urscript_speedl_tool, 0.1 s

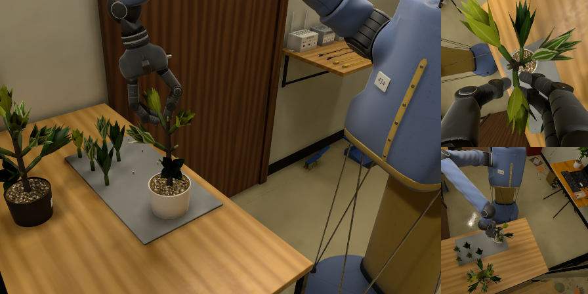R -129 487 930, 27 96 -7, -94 25 -23, 9, tips 0 -17 175, 15 18 177, -15 12 175. Base. Camera 772, 2 53 85, 100 -4 0

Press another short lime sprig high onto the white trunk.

speedl(in_tool([0.017, 0.003, -0.019, 0.00, 0.00, 0.00]), a=5)
rq_move(220)
set_thumb([0.000, 0.000, 0.000])
set_index([0.000, -0.009, -0.001])
set_middle([0.000, 0.000, 0.000])
set_base([0.000, 0.000, 0.00])
